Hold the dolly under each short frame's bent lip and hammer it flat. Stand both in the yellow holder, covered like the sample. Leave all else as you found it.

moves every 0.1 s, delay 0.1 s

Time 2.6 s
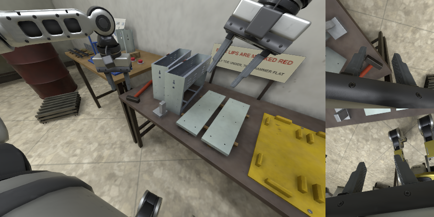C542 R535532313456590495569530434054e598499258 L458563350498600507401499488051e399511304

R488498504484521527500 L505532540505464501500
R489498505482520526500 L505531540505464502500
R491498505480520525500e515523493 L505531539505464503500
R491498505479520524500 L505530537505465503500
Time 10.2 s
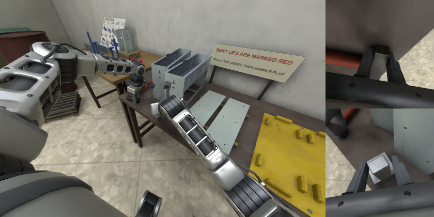C542 R496592355480564574597500526044e551585264 L459606384481598508461500408026e429527325

R500502500500499500500
R499501500500494500500
R499501499500488500500
R499500499500485501500
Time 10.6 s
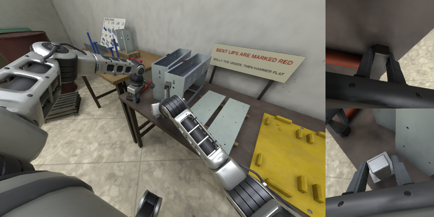C542 R496592355476564573595500532044e552585264 L459606384481598508461500408026e429527325

R498500500500484501500
R498501500500484500500
R499500499500486500500
R500500499500491500500
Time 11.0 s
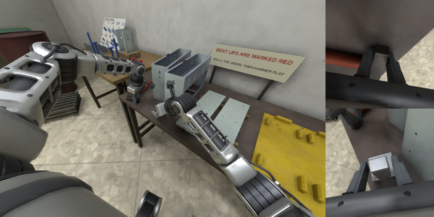C542 R496593354459564565585500553044e558583265 L459606384481598508461500408026e429527325

hold
R500500500
R500500500500500500460
R500500500500500500460
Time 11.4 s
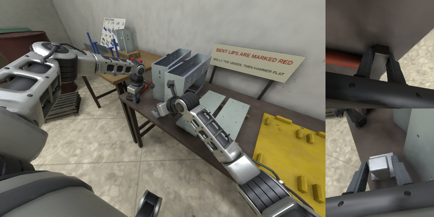C542 R495592354456564563582500558044e560582265 L459606384481598508461500408026e429527325

R500500500500500500462
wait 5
R500501500
hold
hold
R501494499 L501492500
R503486496 L502483499500499498500
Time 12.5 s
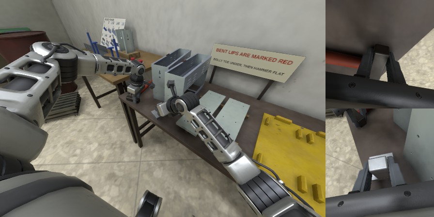C542 R495592354456564563581500558030e560582265 L459606384481598508461500408026e429527325

R508475490 L505470499501498495500
R513468483 L509458498502498493500
R521467474502499501500 L513451497503498491500
R527468468 L517448497503497488500e486481491
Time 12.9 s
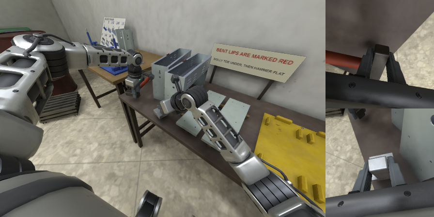C542 R500584348456565562581500558030e563582265 L462592383490599508463504407026e425523323

R530470467e529502489 L518447496502496486500e487482491
R531471470e529499490 L518447496502496486500e488485491
R533471480 L518446496502496485500e490486492
R536471492 L518446495502496485500e492489494
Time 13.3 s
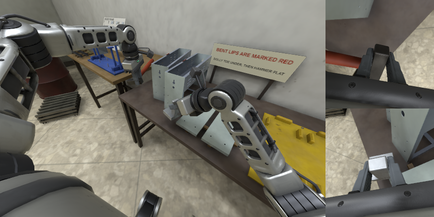C542 R513572335455565562581500559030e575582261 L470570381510599511471513405026e419516320

R538470506 L521449496501496485500e495490494
R540470516 L526453496501496484500e499490496
R542470521 L533457497500496482500e503492499
R542470521 L540461497499495480500e506494501
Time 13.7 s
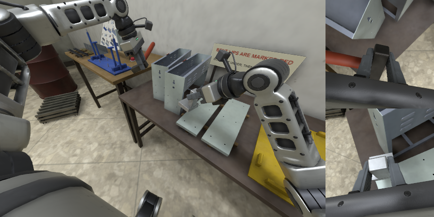C542 R533559340455565561581500559030e586574262 L482547379537592513482520404026e418511317

R542470522 L546466497499495479500
R541470522 L550469497498495478500
R541470522501500500500 L551470497496495477500
R541471521 L551470497496495477500
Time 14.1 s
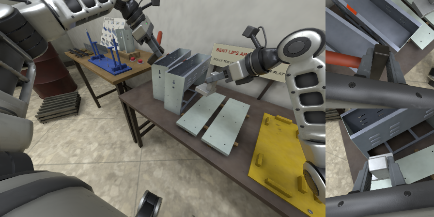C542 R548549348455564562581500559030e590565265 L501535379561579513495520402026e421510319

R541472521 L551469497495495477500
R540472522501500500500 L551469497494495477500e517502507
R538473522501499500500 L550470499493495478500e519504507
R534474520 L550471500492496478500e524506509
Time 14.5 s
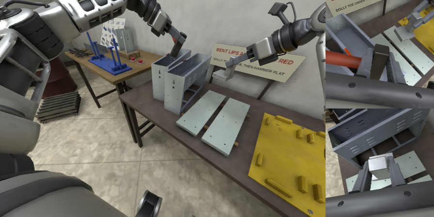C542 R566538359454565561580500560030e593551270 L523522377583555512508510401026e427512322

R528479515502499500500 L551473502491497478500e529509509
R520484511 L551476504490497478500
R510491506 L549479505490497480500
L545481506491498482500e541521506
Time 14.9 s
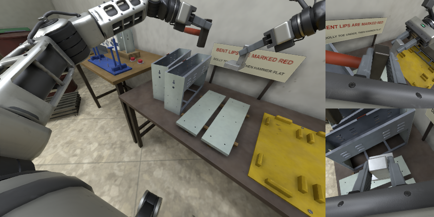C542 R577531365453564561579500561030e592537273 L546511379596527509512491401026e440516326

R500497499 L536485506493498485500e537522504
L525491505495498489500e526514501
L512493502498499494500e514505500
Le505502500
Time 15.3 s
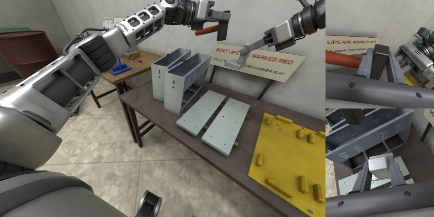C542 R577531365454564561579500561030e592536273 L560506381599509510512478403026e455523328

hold
L499499499500500499500
hold
R500497498501500501500
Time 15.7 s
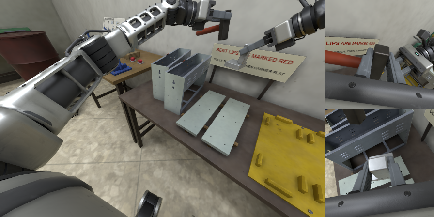C542 R577531365454564561579500561030e592536273 L560506381599508510512478403026e457524328

hold
L500497498
L500496498
hold
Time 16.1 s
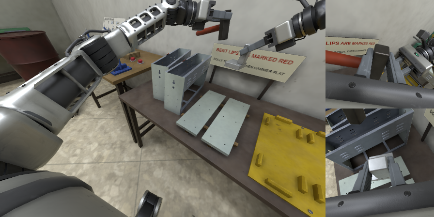C542 R577531365453564561579500561030e592536273 L560506381599508510511478403026e457524328

hold
hold
L499498498 B503500503
B511500514
B523501530
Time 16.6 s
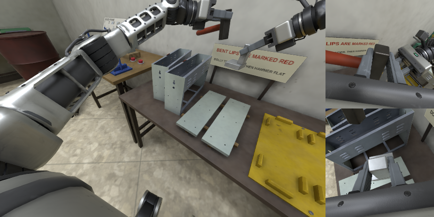C542 R577531365453564561579500561030e592537272 L560505381599508510511478403026e457524328

R498498501 L498500502 B535502546
R497498502 L497499502 B545502557
L498499501501500499500 B551502565
L499498500 B552503567
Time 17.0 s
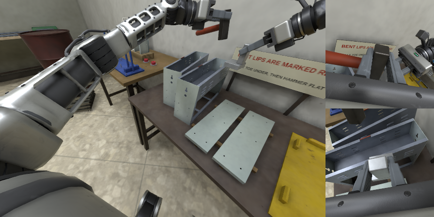C542 R577531365453564561579500561030e591536268 L560505381599508510512478403026e457524326

B550503565
B545503559
B537502548
L500497497 B526501533
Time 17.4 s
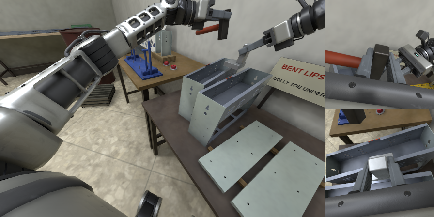C542 R577531366453564561579500561030e591536269 L559506381599508510512478403026e457524326

R501496497 B513500517
R502496496 L501497496 B503500508
L501497497 B499500509
R500496498 B499500513
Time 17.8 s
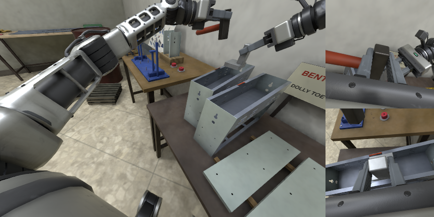C542 R577531365453564561579500561030e592536273 L560506381599508510511478403026e456524328

hold
hold
hold
hold
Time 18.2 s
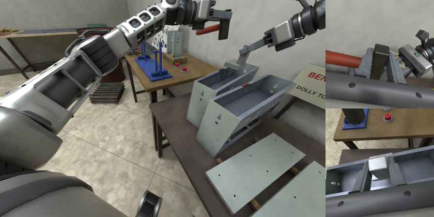C542 R577531365453564561579500561030e591536273 L560506381599508510512478403026e456524328

hold
hold
R499502498
R498508498 L500499498
R498513498501499500500 L500499497
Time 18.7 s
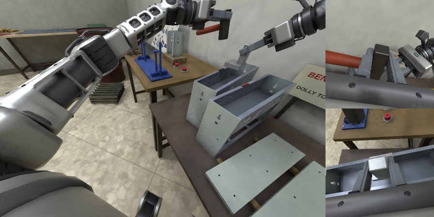C542 R577531365453564561579500561030e592537273 L560506381599508510512478403026e456524328

R498515498 L499499497500500500500
R499517498 L499498497
R500517499 L499498497501500501500
R498512501
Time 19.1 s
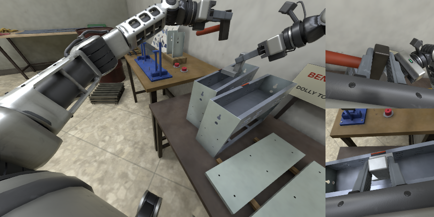C542 R576539365453564561579499562030e593544271 L560506380599508510512478403026e455524328

R496506503
R494500505 L500499499500500499500
R495497506
R496493504
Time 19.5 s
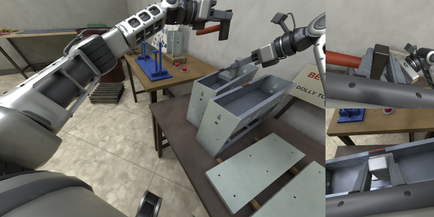C542 R575544367453564561579499561030e591546272 L560506380599509510512478403026e455524328

R498493500 L499497499
R500494499
R500496499501500501500
hold
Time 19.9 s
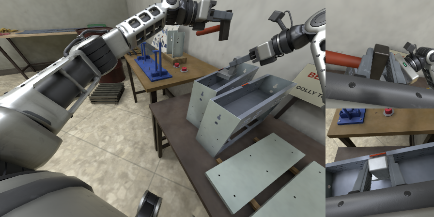C542 R574543368453564561579499562030e590544273 L560506380599509510512478403026e455524328

hold
R500497499
hold
R500496498
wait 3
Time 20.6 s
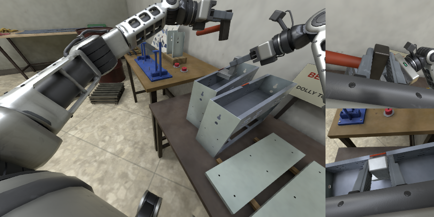C542 R574543368453563561579500562030e591545273 L560506380599509510512478403026e455524328

L514563490
L525614482
L514570489e500541500
L495475500e499485502
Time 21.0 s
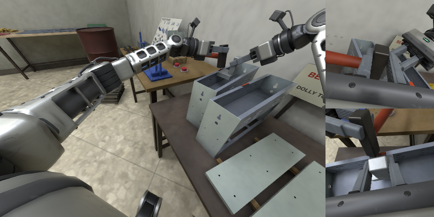C542 R574543368453564561579500561030e591545272 L566533376599507510512478403026e454541327

L486430508e501455502
L483422510
L501506497
L520593486
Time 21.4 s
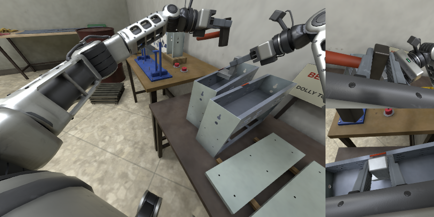C542 R574543368453564561579500561030e591545273 L561510379599508510512479403026e455527328

R500497501 L514568491
L496479500e498487501
L486430507e499452502
L482421511
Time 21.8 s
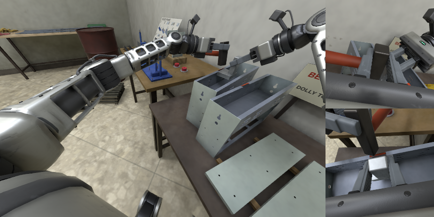C542 R574543368453563561579500562030e590545273 L564525377599509510512478403026e454538328

L501507498
L521592486
L514567490
L495479500e497489501
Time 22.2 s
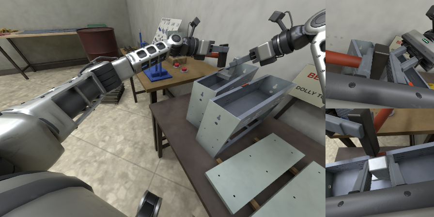C542 R574543368453564561579500561030e590545272 L566534376599507511512478403026e455539328

L485429508e499454502
L483421510e503453500
Re500500500 L502506497e500505500
L521593485e501556500
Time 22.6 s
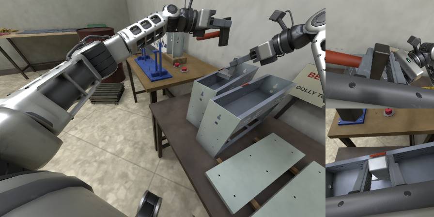C542 R574543368453564561579500561030e591545273 L561510379599508510512479403026e455527328

L514569491
L495479500
L501500497501500502500
hold
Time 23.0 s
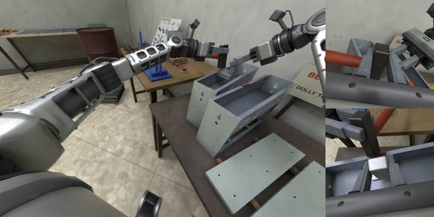C542 R574543368453564561579500561030e590545273 L566533376599509510512478403026e454540328

L499500500500500499500
hold
hold
L488443507
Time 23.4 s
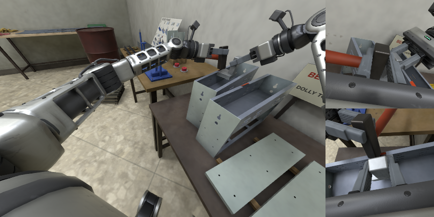C542 R574543368453563561579500562030e590545273 L566534376599508510512478403026e454541328

L478396513501500500500
L481414508
L495474501
hold
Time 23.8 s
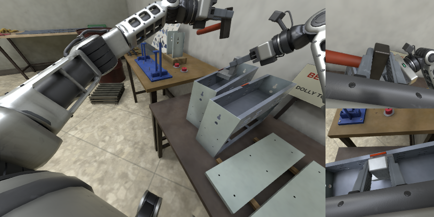C542 R574543368453564561579500561030e590545273 L560505380599509510512479403026e456524328

hold
L513564489501501500500e493535503
L524617482
L514575489
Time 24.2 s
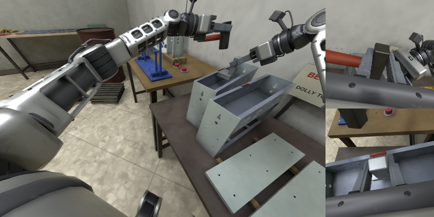C542 R574542368453564561579500561030e590544273 L564524377599510510511479403026e455529329

L495479500501500499500
L485429508
L483423510
L502506497e499502501
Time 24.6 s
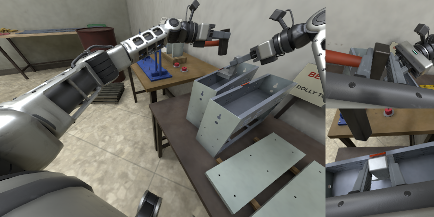C542 R574542368453563561579500562030e590544273 L562515379599509510512479403026e454532328

L521590485
L514568491
L495481501
L485429507
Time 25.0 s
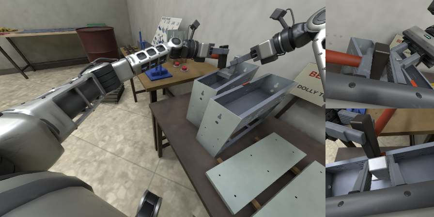C542 R574542368453563561579500562030e590544273 L566532376599508510511478403026e454540328

L483422509502500500500
L502506497e499501501
L521591486e499551499
L514568491499500500500e500540499
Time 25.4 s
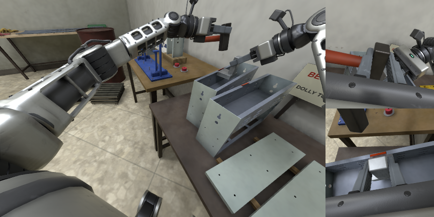C542 R574542368453564561579500562030e590544273 L566531376599509510512480403026e454538328

L495481500e499492501
L487429504502500502500e499454502
L487422505504500502500
L502506497
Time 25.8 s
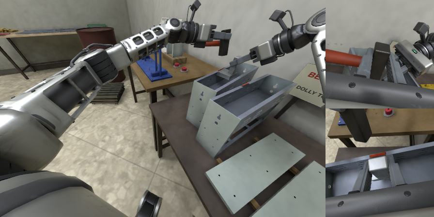C542 R574543368453563561579500562030e590545273 L563515377599510510512481403026e454532328

L518591489
L512568493
L497480499501500500500
L489428502503500503500e498450501
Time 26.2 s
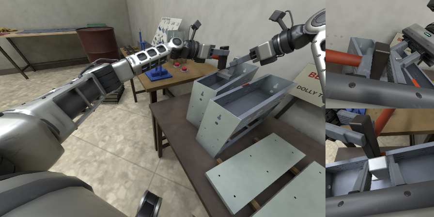C542 R574543368453563561579500562030e590545272 L566533375599511510512482402026e454541328

L489422502504500502500
L502507496503500501500
L516592492
L510567496
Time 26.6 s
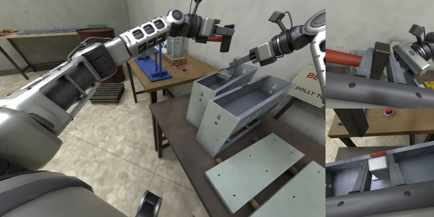C542 R574543368453564561579500561030e590545273 L566524375598514510512487402026e454528329

L497480498501500499500e497487501
L492428499504500502500
L491422500505500503500
L501504497
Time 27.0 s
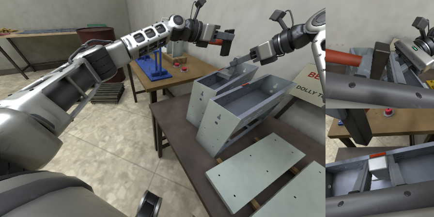C542 R574543368453563561579500562030e590545273 L565515375598514511512489401026e454529328

L513591495e499552502
L509572498500500500500
L498486498
L494432496503500503500
